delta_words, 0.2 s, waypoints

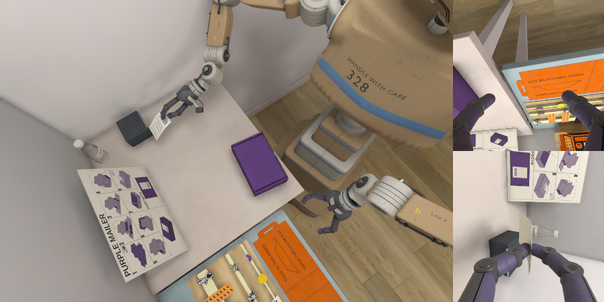R -291 809 433, -78 37 -50, -32 -93 -20, 0, tips 0 -4 145, 0 8 146. L 230 877 71, -46 86 -21, 41 -1 -91, 90, tips 0 54 146, 0 -53 147. Base. Camera 971, -7 94 34, 100 7 0

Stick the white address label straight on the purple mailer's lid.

R right 106 up 20 near 44 ccw 1 open 1t500511494i500482491 L right 0 open 1t500498500i500500500 B501500500
